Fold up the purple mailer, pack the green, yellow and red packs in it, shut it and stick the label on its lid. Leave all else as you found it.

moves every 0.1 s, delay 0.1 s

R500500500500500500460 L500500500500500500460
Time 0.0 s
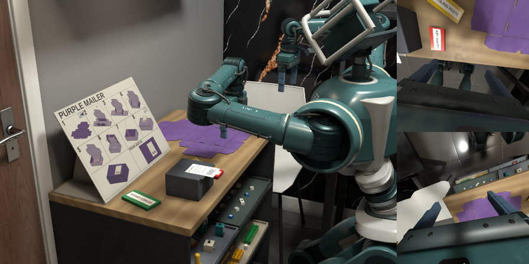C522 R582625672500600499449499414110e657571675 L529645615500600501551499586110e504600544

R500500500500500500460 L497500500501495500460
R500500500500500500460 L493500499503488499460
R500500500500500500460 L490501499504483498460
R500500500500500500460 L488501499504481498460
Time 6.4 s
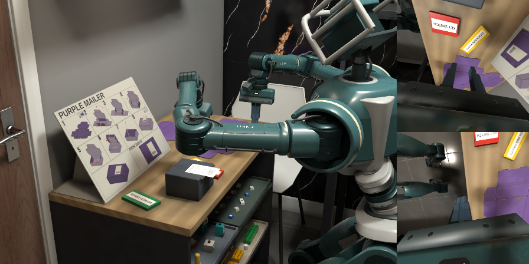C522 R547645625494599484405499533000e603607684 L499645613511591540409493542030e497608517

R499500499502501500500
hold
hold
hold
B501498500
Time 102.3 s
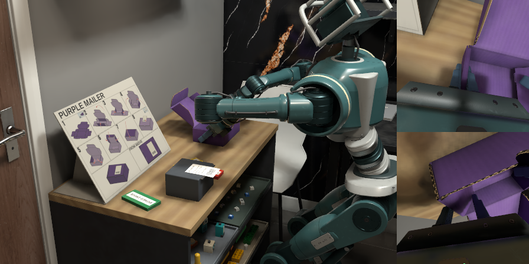C522 R519670699435575510459477412043e612628741 L502673665435570530542500591009e508614582

R498503504508501500495
R496505507516502501485
R497504509518502502500
R499502509516501502490
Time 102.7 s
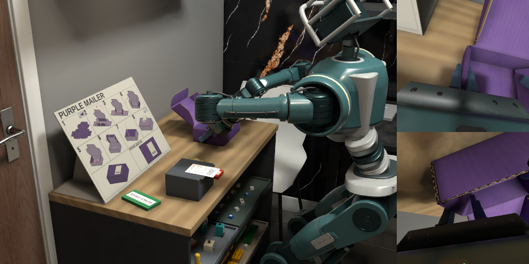C522 R519671700435573520458487410031e610628740 L502673665435570530542499591009e508614582

R500500507510500501472
R500499505
R499499505
R499498502
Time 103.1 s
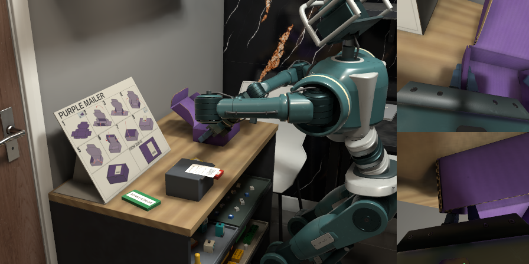C522 R519671702433568530458498409015e608628739 L502673665435570530542499591009e508614582

R498498500
R498499500501501500500
hold
hold
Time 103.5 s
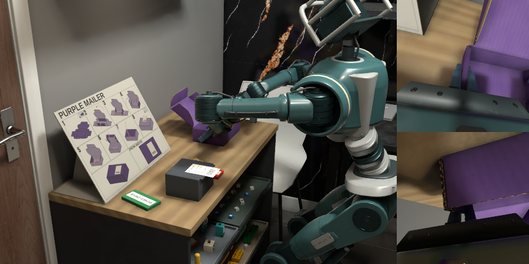C522 R519671703434568531458500409009e608627739 L502673665435570530542499591009e508614582

R498504500500501500508 L500505500501501502508
R499508500 L500505500501501502510
R499511500 L500505500500501502506
R499515500500501499508 L499506499500501502500
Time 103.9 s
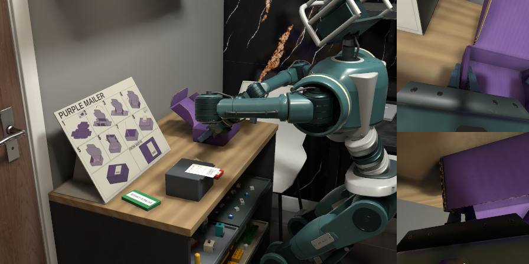C522 R519671703433568531458500409010e608628739 L502673665435570531542499591018e508614582

R500518501 L499509499
R500516500499501499510 L499513499
R500515501500501499505
R500513501500501500503 L499513499499500502507
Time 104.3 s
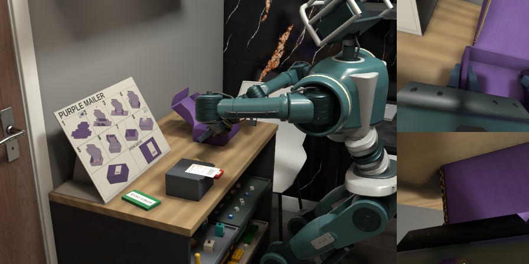C522 R518674703434568530458499409019e608629739 L502673665435569531542499591015e508614582

L499513498500500502500
hold
R499512501
hold
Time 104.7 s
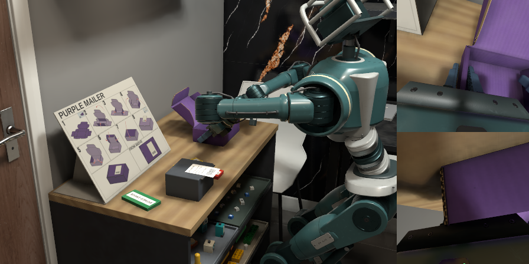C522 R519674703435570530457499409022e608629739 L502673666436570531543498590022e508615582

hold
R504495498500500499520 L504494496498500500520
R510479496499500496500 L510476494497499497500
R512460495498501494500 L512456494497499494500
R515454494495501490500 L513451492495499489540
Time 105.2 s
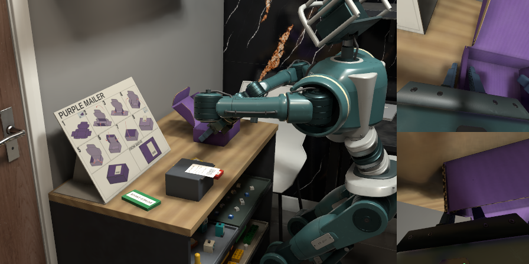C522 R520673702437572529458500409032e608626740 L503671664438573529542500591027e508612581

R517458496493501487500 L510456485495498486540
R520465501491503486500 L506464478496495485536
R519477505489506490500 L498478473500490487500
R516487510487510494500 L490489470504486490500
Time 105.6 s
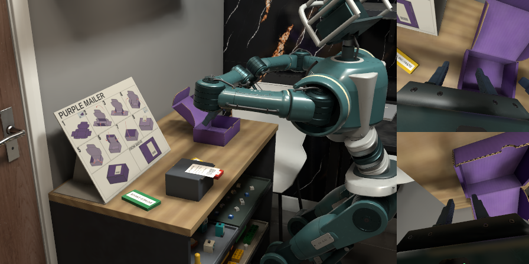C522 R528653701452585523455499411042e607615741 L509650658453585522539498592068e508601575

R513495513487512495500 L486495468506484493500
R512497514488513496500 L485496468507483493500
R511497514489513496500 L485496469506483493500
R512497514489513496500 L486497469506483493500
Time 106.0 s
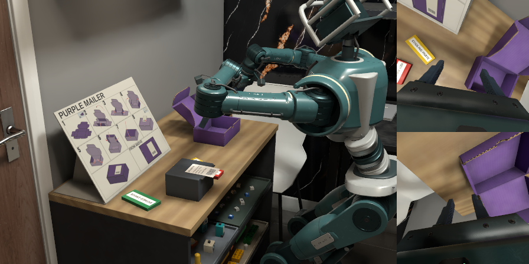C522 R534649706462592513441487421042e613614744 L504646644459589519516486598086e509602560

R512498514489514496500 L485497469506483494500
R512498515489514496500 L485497468505483494500
R512497515489514495500 L485496468505483494500
R511497514490513495500 L485497469505483494500
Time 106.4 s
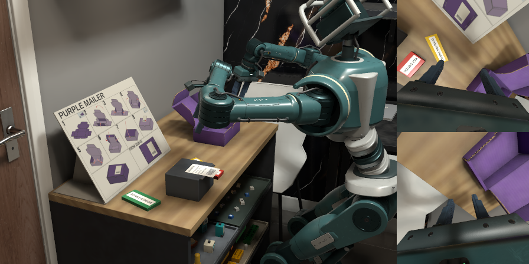C522 R539648713470595504425479438042e619615746 L497645631464591518489477597086e512604546

R511497514490514494500 L485497468505482494500
R512497514491514494500 L485498469504482494500
R512497514491514494500 L485498469504482494500
R512497514491514494500 L484498469504483494500e513498480
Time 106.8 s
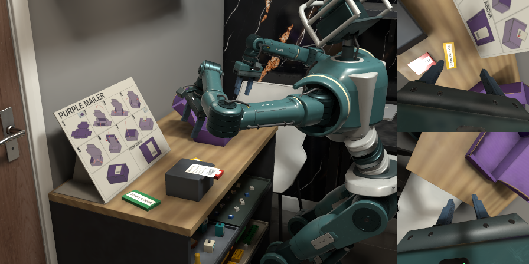C522 R544646719478597495412478458042e623614747 L491643617468593515462472588086e518605535

R512496515491514493500 L484499468504482494500
R512496514492514493500 L484500469504482495500
R512497514492514492500 L484501469503482495500
R511497513493513492500 L484500470503482495500
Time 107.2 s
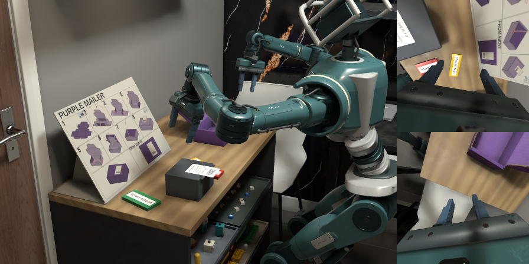C522 R550644725486598486403483480042e627614748 L484643603472595514438471573086e523605526

R506498508496508496500 L484500470503482495500
R502499503 L484501468503482495500
L484501468502482495500
L484500469502482495500
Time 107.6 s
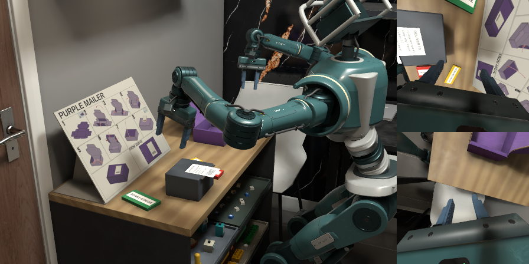C522 R553644729490598481401489494042e628614748 L477643592476596512420474555086e528607521

L484500470502482495500
L484500469502482496500
L483500469502482496500
L483501469502482496500
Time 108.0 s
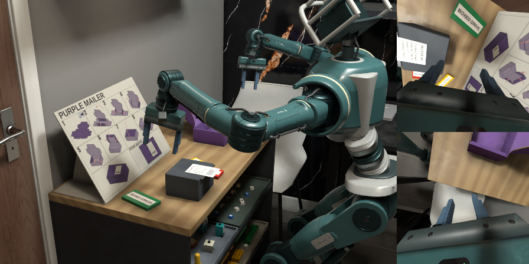C522 R553644729490598481401489493042e628614748 L469643576481598509406480527086e530607518

L484501469501482496500
L484500469500481496500
L484500470500481496500
L485501472501482496500
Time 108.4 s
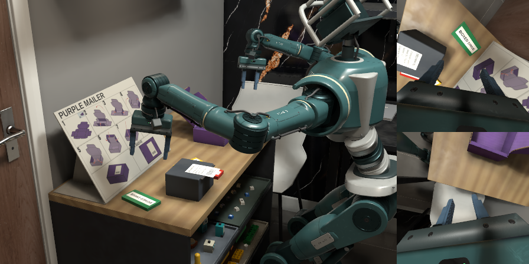C522 R553644729490598481401489493042e628614748 L462643562486599507401486499086e531608518

L487504475501482496500
L488506478500482496500
L491509483499481497500
L493512488499481497500
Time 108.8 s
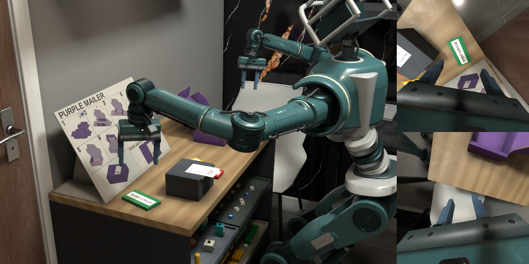C522 R553644729490598481401489493042e628614748 L457644552490599506404492475086e529608519

L496516494499482497500e497499504
L498520499500482497500
L501522505499481497500
R500500500500500499500 L503525509499481497500
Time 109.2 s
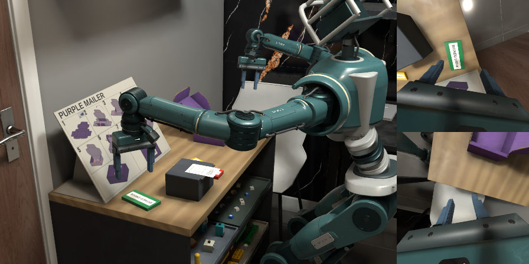C522 R553644729490598481401489493042e628613748 L454651548495600503416497446086e527608521

R500500500 L505526513499482497500
L506526513499484497500
L504516509499491499500
L501505503500497500500
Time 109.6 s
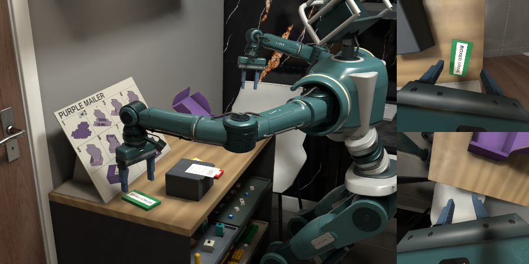C522 R553644729491598481401490493042e628613748 L456663553500600500434500425086e526610523

hold
hold
hold
hold
hold
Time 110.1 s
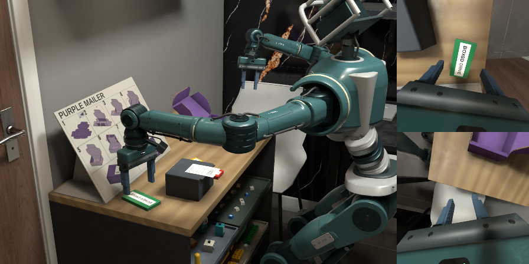C522 R553644729491598481401490493042e628613748 L456664554500600500436500424086e525611523

R501499500
hold
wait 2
L493499506
L487498511500501500500
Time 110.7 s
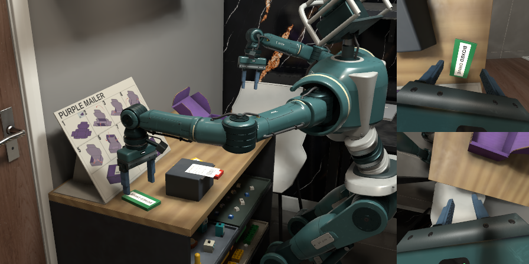C522 R553643729491598481401490493042e628613748 L456664554500600500435500424086e526610523

L487498513
L489498510
R500500500 L494499505
hold
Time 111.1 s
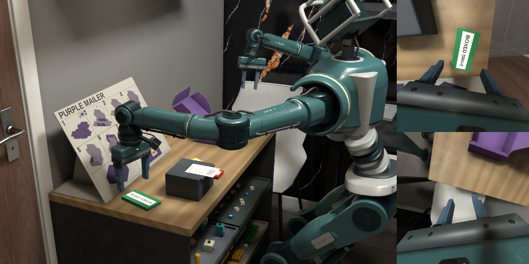C522 R553643729491598481401490493042e628613748 L451663559500600500435500424086e521611529

L500500500
hold
L501501499500500500492
L509508493
L516517488500499500500
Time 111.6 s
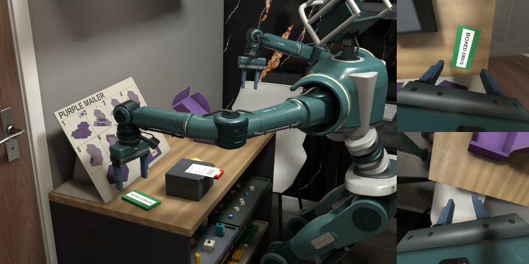C522 R553643729491598481401490493042e628613748 L451663559500600500435500424085e521611529

L515521489500498500500
L510522493
L504519497
L501515499
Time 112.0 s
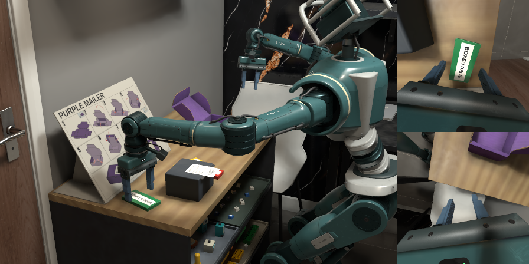C522 R553643729491598481401490493042e628613748 L456671555500600500436500423078e525612523

L500509500
hold
hold
L500500500500500500460
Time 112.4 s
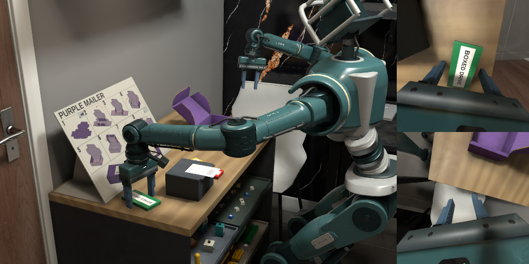C522 R553643729491598481401490493042e628613748 L457676555500600500436500423078e525613523

L500500500500500500460
L500500500500500500460
L500499500500500500460
L500499500500500500460
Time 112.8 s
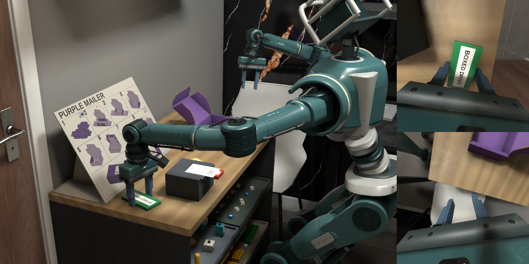C522 R553643729491598481401490493042e628613748 L457676555500600500436500423056e525613523

L500500500500500500490
L500500500500500500490
L500500500500500500490
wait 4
L501481502500501500500
L503461506500502500500
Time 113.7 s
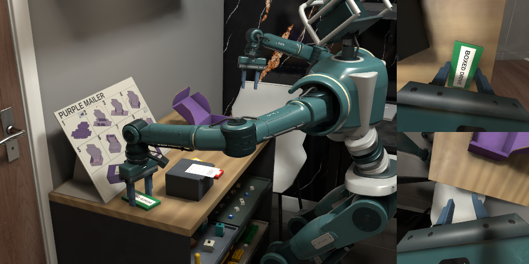C522 R553643729491598481401490493042e628613748 L457675555500600500436500423055e525613523

L507453515500505500500
Re500500501 L512455524500509500500e498487502
L515460531500512499500
L517463536500514499500
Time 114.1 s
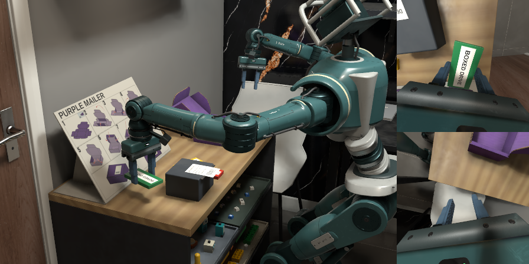C522 R553643729491598481401490493042e628613748 L460658561499600500430500428055e525609523

L519470541500515500500
L521476544500514500500
L523485546500514499500
L524493548500514499500
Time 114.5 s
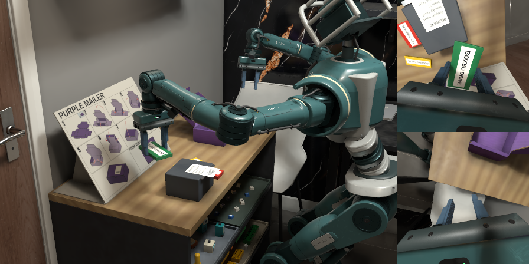C522 R553643729491598481401490493042e628613748 L468644578499600500417499445055e522606527

L524498549500514500500
L524499549501513500500
L524500549501513499500e487495525
L524500548500513499500e487494528
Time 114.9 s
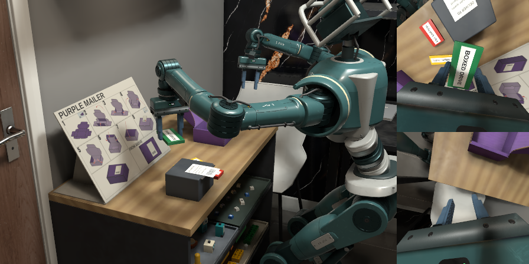C522 R553643729491598481401490493042e628613748 L479642599499600500407499463055e517605536

L524500549500514500500e487494532
L524500549501514500500
L524500549501513500500
L524500548500513500500
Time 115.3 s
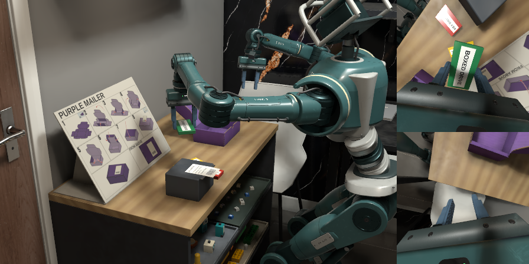C522 R553643729491598481401490493042e628613748 L488642618500600500402500481055e511602549

L524500549500514500500
L524500549501514500500
L524501549501513500500
L524503548500513500500
